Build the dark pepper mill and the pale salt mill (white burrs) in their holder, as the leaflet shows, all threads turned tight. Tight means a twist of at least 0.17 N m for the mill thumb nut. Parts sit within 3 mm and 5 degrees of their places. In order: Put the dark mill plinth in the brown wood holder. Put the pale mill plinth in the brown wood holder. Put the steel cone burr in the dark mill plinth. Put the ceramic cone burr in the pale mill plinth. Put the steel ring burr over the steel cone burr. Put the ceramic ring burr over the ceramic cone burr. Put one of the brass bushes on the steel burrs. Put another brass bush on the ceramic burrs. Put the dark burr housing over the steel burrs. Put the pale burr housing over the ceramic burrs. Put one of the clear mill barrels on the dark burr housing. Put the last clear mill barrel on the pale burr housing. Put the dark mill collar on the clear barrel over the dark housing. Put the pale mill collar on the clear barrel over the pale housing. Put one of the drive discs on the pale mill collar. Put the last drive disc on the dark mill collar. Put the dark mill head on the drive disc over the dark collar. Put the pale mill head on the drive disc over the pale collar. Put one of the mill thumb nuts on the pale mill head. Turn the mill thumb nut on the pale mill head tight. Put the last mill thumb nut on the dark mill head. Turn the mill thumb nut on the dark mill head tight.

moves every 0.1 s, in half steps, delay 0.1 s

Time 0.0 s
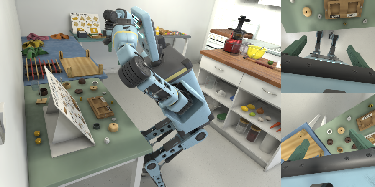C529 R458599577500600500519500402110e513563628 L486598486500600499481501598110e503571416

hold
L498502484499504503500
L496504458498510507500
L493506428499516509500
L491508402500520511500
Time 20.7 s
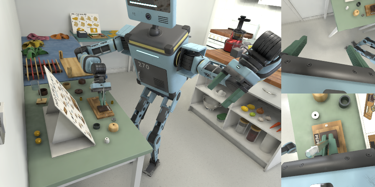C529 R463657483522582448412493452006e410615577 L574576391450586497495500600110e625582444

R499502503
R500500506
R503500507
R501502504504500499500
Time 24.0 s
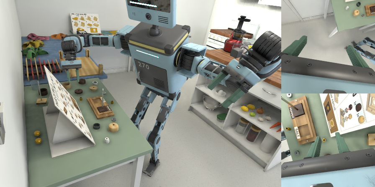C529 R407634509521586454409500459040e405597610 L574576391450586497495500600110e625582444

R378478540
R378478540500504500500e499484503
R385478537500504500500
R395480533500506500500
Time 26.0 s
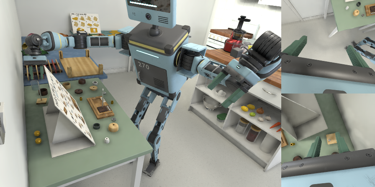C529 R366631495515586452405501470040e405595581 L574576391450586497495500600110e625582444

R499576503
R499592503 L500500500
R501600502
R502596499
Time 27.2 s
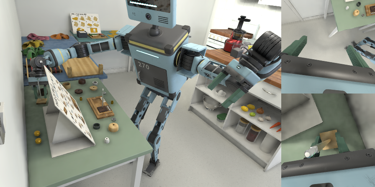C529 R365662495515586452404500471033e407609580 L574576391450586497495500600110e625582444

hold
R500498500
hold
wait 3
R495478515
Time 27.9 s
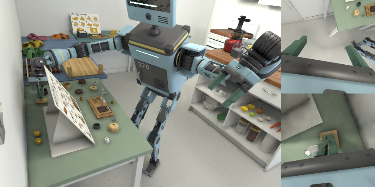C529 R365662495515586451404500471006e407609581 L574576391450586497495500600110e625582444

R489454532
R485434549
R487426555502498499500
R494426550502496499500
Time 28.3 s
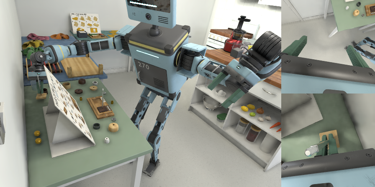C529 R363652503514586452404500471006e405603590 L574576391450586497495500600110e625582444

R502432542500496500500
R512442536500496500500e496472545
R524448529500496500500
R539454521499496498500
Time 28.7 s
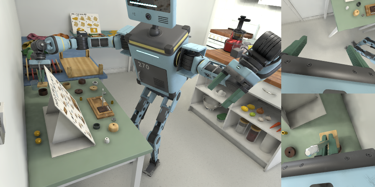C529 R364638512516586452405499468006e404598599 L574576391450586498495500600110e625582444

R551462514499496498500
R563468507500496500500
R575474498500496500500
R593478491500496500500
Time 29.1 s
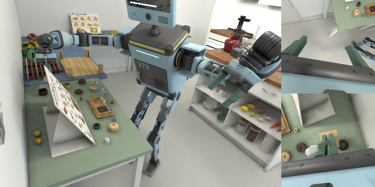C529 R376630515517586452406499465006e405595608 L574576391450586497495500600110e625582444

R609482487
R621480484499496498500
R623480484499496498500
R624480483500496500500e499490496
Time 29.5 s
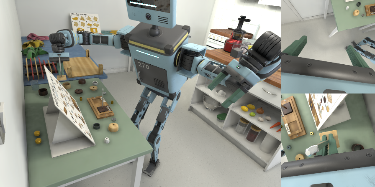C529 R400626512518586453407500463006e405595612 L574576391450586497495500600110e625582444

R623480484500496500500
R616482484500496500500
R606486484499496498500
R590492488499496498500
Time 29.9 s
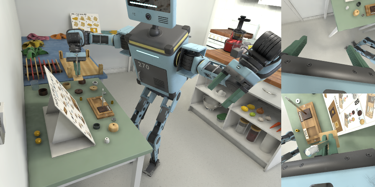C529 R426622508519586453408499461006e405594607 L574576391450586497495500600110e625582444

R575500489500494500500
R564512492
R557524492500496500500
R547538494499496498500
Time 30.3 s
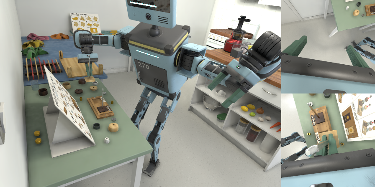C529 R442623506521586454409499458006e404596601 L574576391450586497495500600110e625582444

R537550496499496498500e502516488
R527562498500496500500
R519572499500496500500
R509584501
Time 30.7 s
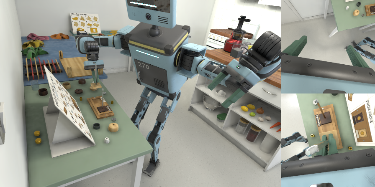C529 R449635505523586455411500455006e404601599 L574576391450586497495500600110e625582444

R503594501500496500500
R501582502
R501560502
R500532500
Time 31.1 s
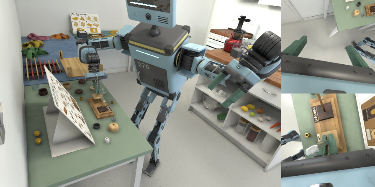C529 R450653506524586455412500453006e406608601 L574576391450586497495500600110e625582444

R500510500500498500500
hold
R500498500
R500500500498500501500
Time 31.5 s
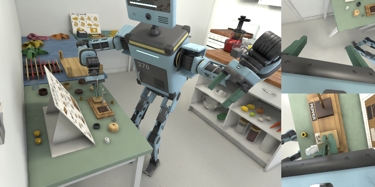C529 R450656505524586455412500452006e406609601 L574576391450586497495500600110e625582444

R499500498488502503500
R499502496481502506500
R497504499486500503500
R500506500
